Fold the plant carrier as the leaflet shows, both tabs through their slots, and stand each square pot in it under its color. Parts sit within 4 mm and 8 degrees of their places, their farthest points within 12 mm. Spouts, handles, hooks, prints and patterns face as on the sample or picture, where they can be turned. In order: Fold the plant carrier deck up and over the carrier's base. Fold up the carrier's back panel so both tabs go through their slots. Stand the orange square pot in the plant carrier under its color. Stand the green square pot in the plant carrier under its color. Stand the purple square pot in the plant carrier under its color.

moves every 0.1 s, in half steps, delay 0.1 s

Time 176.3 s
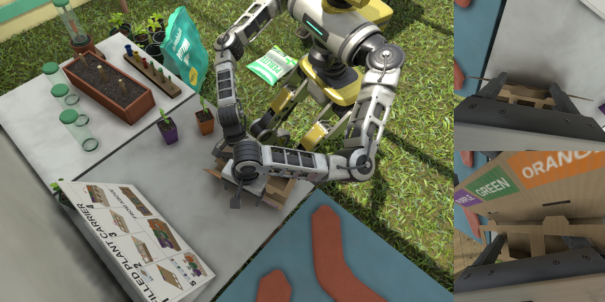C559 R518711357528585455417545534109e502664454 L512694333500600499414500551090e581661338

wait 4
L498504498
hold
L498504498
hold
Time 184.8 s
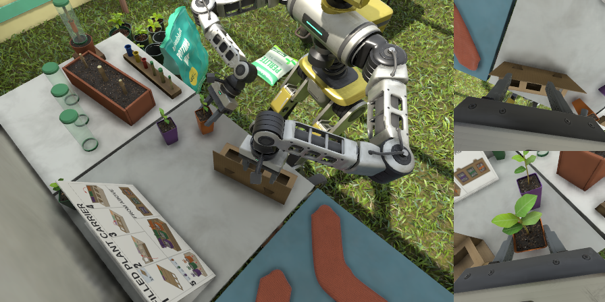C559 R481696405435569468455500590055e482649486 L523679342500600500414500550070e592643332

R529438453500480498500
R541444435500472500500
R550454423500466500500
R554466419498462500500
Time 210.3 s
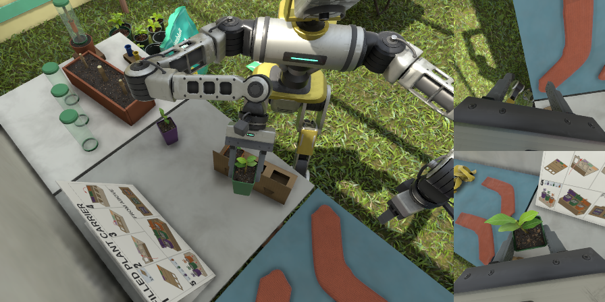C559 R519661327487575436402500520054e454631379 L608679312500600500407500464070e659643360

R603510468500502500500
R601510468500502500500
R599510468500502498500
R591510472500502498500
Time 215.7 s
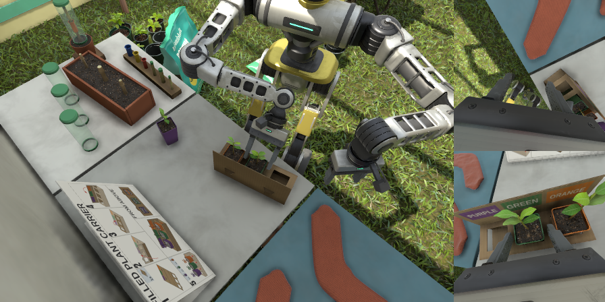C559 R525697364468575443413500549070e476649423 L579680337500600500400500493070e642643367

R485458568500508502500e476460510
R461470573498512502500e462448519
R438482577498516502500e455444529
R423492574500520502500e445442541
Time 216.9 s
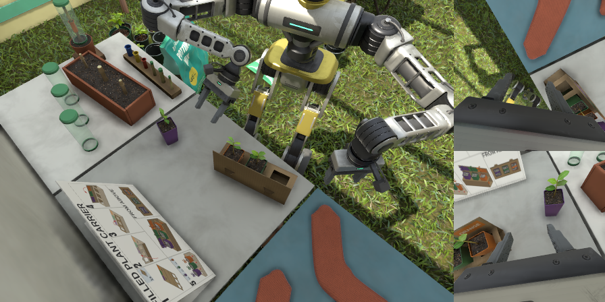C559 R475686402445571456438500578070e445632460 L579679337500600500400500493070e642643367

R396494516498518502500e474496590
R406498506500516502500
R426506501500512502500
R452512499
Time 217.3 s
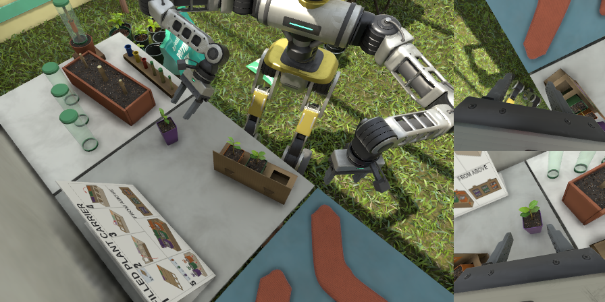C559 R458686404441571461445500584070e441633476 L579680337500600500400500493070e642643367

R474512497
R490508496
R498504498500502500500
hold
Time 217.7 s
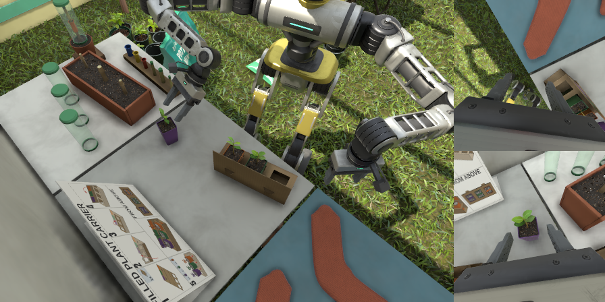C559 R454688403440571462446500584070e441634477 L579680337500600500400500493070e642643367

hold
hold
R498512494
R494526488500502500500
R486542482500506500500
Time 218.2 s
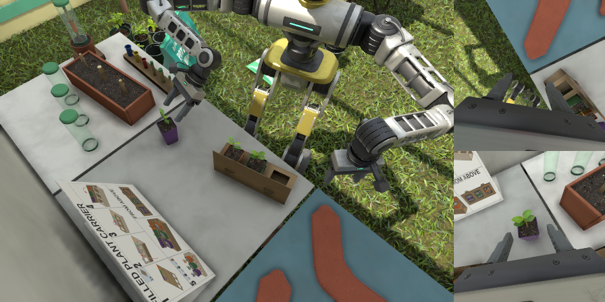C559 R454690402440571463447500585070e441635476 L579679337500600500400500493070e642643367

R480552480500506500500
R476552480
R476544484e500512488
R482530488e502504492
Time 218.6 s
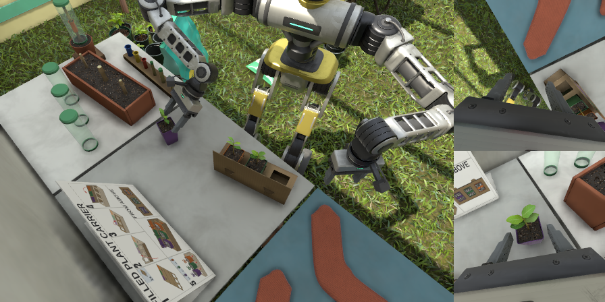C559 R449701398439571464449500586070e442639472 L579680337500600500400500493070e642643367

R490516492
R496506498
R498502500
hold
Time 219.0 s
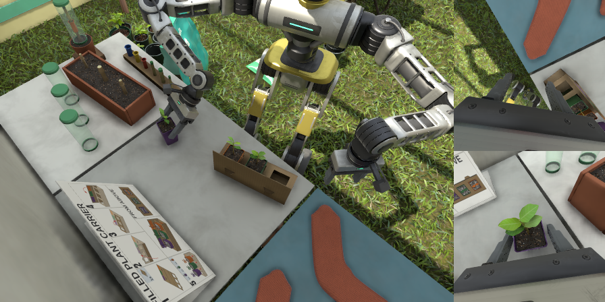C559 R448703397439571464449500586070e442639471 L579680337500600500400500493070e642643367

R500500500
R500500500500502500481
hold
hold
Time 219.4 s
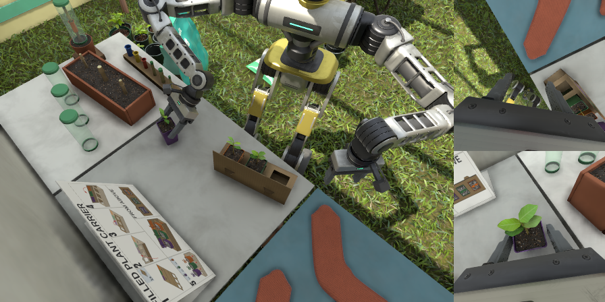C559 R448703397439571465450500587055e442639471 L579680337500600500400500493070e642643367

R500500500500500500494
hold
R500496500
R502490500
R506474500500498500500
R514460498500496500500
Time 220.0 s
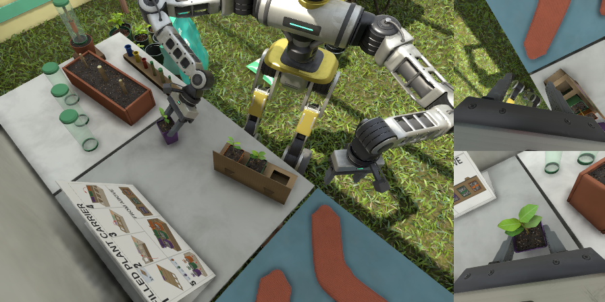C559 R448701397439571464450500586055e442638472 L579680337500600500400500493070e642643367

R536454497500492500500
R560456495500488500500
R584464494500482500500e509484466
R598474492498480500500e517484446
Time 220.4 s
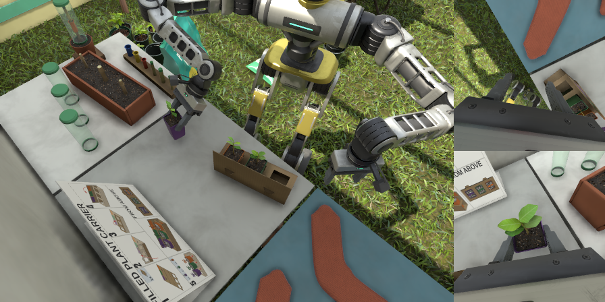C559 R460692396442571459442500582055e443635468 L579680337500600500400500493070e642644367

R604480492500478500500
R606480492500478500500
R604480492500478500500
R604478488500478500500e539488425
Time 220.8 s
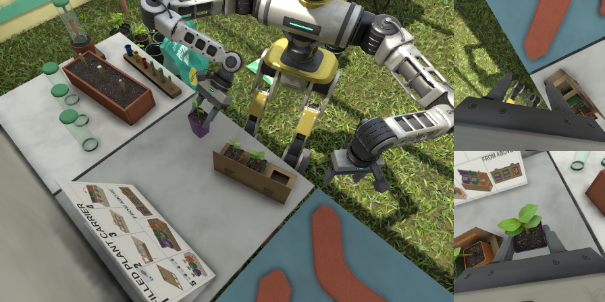C559 R482687394449570450430500571055e448633454 L579680337500600500400500493070e642643367

R602482480500482500500e550488417
R601484472500484500500e556490417
R597486462500486500500e566494419
R595488456500488500500e569492425
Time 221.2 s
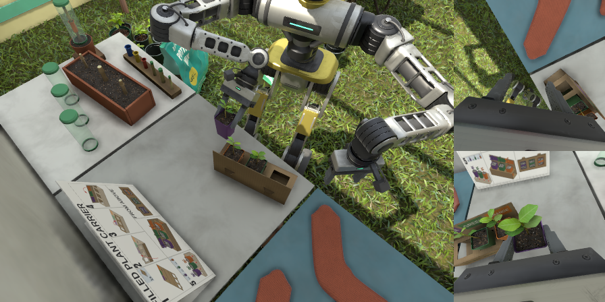C559 R504684388456570444422500562055e460631437 L579679337500600500400500493070e642643367

R595488452500490500500e577474432
R595488450498490498500e583470440
R595488452498490500500
R595488452500490500500
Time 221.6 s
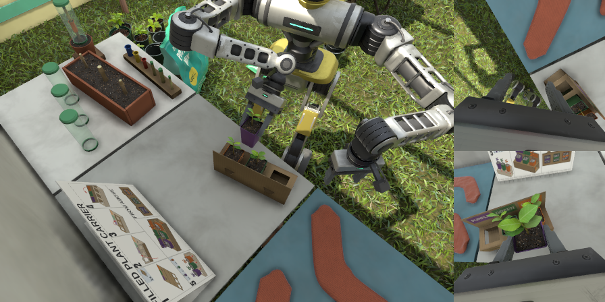C559 R524682378460570441417500556055e477627423 L579679337500600500400500493070e642643367

R595488452500490500500
R591488452500490498500
R577492450500492498500
R557498443500492500500
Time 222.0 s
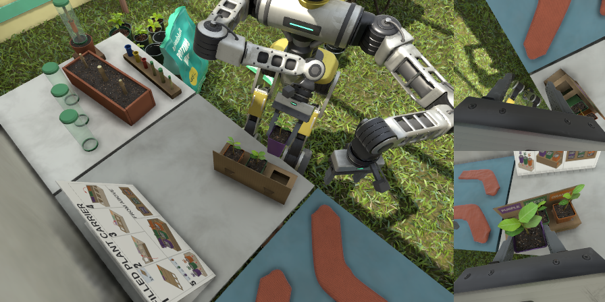C559 R543679367464571440414500551055e493627416 L579680337500600500400500493070e642643367

R523508430498494500500
R489516424
R471524431
R471526445
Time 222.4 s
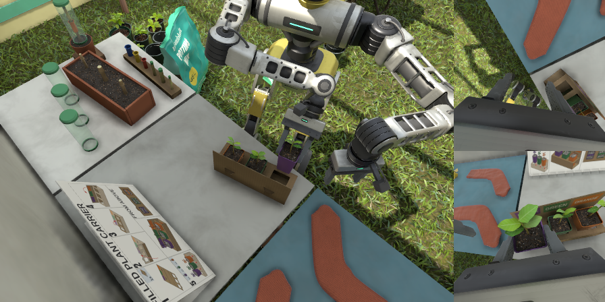C559 R543683352465571438413500549055e497630414 L579680337500600500400500493070e642643367

R479522466
R488514484
R494508496
hold
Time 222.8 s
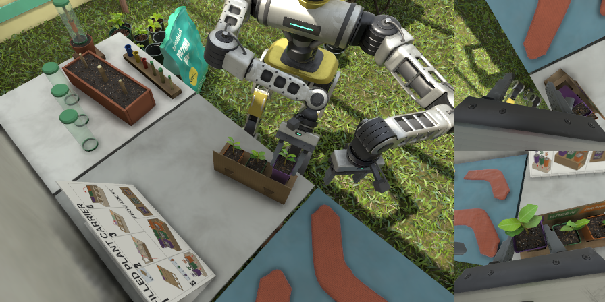C559 R541686348465570438413500549055e497633414 L579680337500600500400500493070e642643367

hold
hold
R500504500
R498514500
R498528500
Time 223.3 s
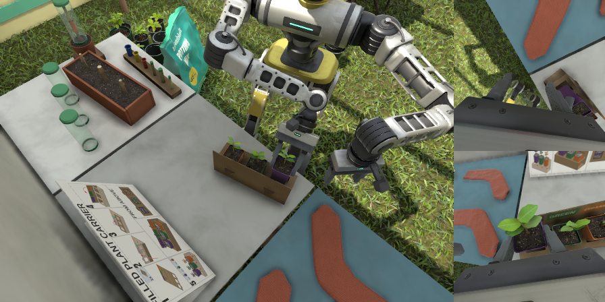C559 R541687348465570438413500549055e497633414 L579680337500600500400500493070e642643367

R498540500
R500548500
R502552500e510524496
R500544500e508520498
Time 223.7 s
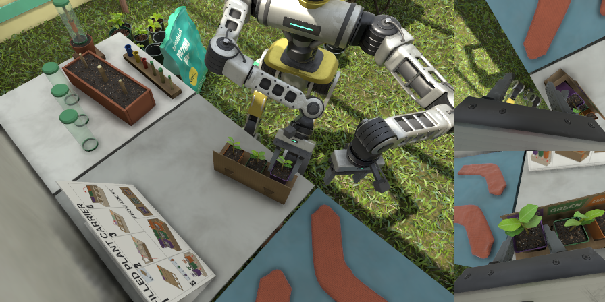C559 R540697348465570438413500549055e498638413 L579680337500600500400500493070e642643367

R500534500e508514498
R500522500e502512500
R500512500e502506500
hold
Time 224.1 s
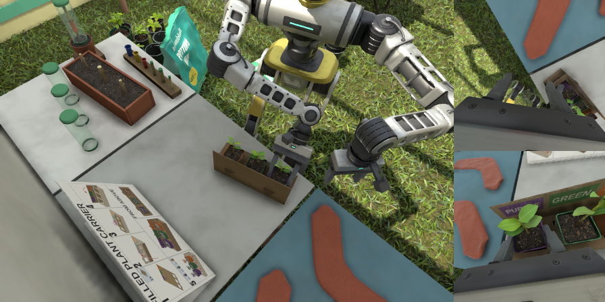C559 R540702348465570438413500549055e499641413 L579679337500600500400500493070e642643367

R500498500
hold
hold
R500500500500500500515
hold
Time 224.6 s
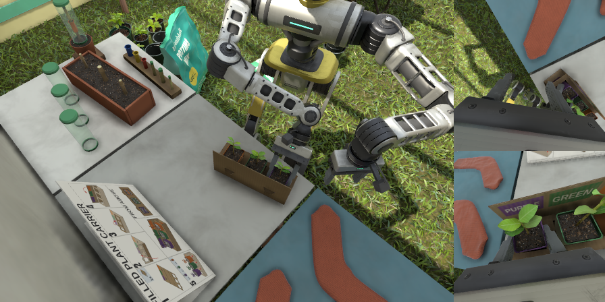C559 R540702348465570438413500549055e499641413 L579680337500600500400500493070e642643367

hold
hold
R500498502
R504494506
R506486512
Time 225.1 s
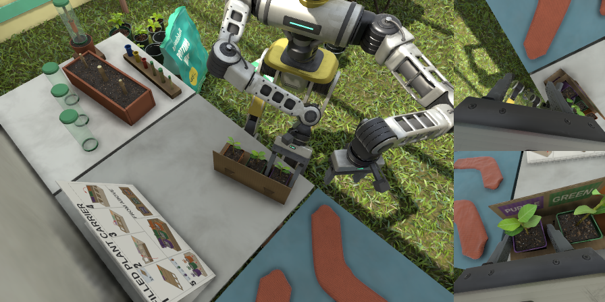C559 R541702349465570438413500549070e499641413 L579680337500600500400500493070e642643367

R512474522
R517462532
R521452538
R523448540
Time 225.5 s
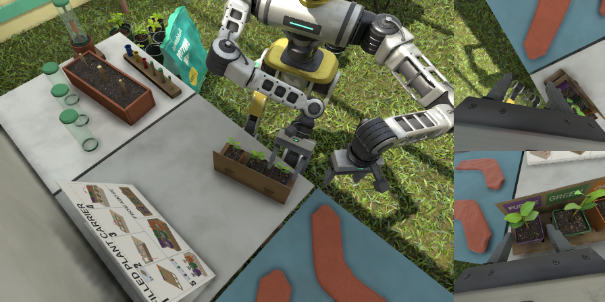C559 R544696354465570438413500549070e498636413 L579680337500600500400500493070e642643367

R519450534
R515458528
R510468518
R508480510
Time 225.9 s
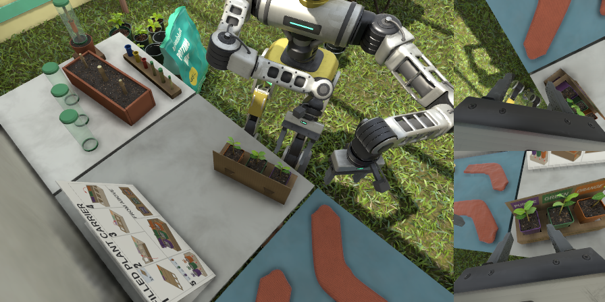C559 R547686361465570438413500549070e498632414 L579680337500600500400500493070e642643367

R504490504
hold
hold
hold
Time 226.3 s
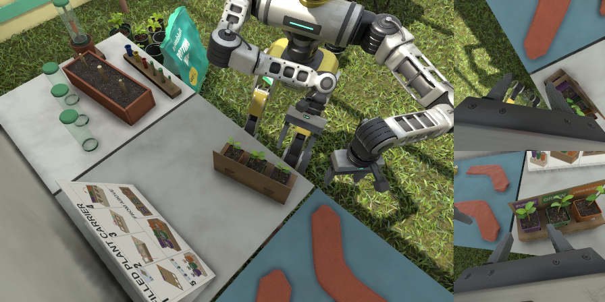C559 R548684362465570438413500549070e499631413 L579680337500600500400500493070e642643367

hold
hold
hold
hold
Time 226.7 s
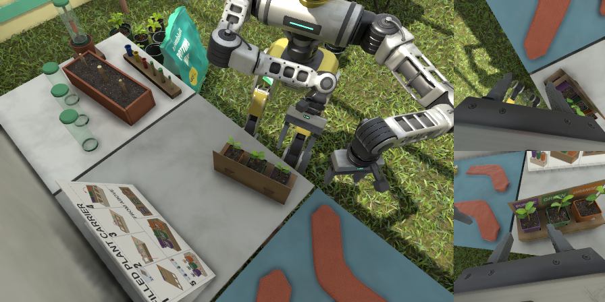C559 R548684361465570438413500549070e499631413 L579680337500600500400500493070e642643367

hold
hold
hold
hold
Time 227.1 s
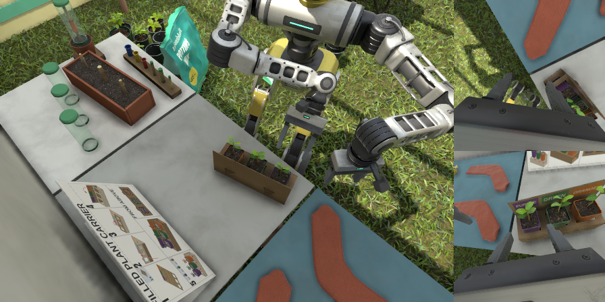C559 R548684361465570438413500549070e499631413 L579680337500600500400500493070e642643367

done
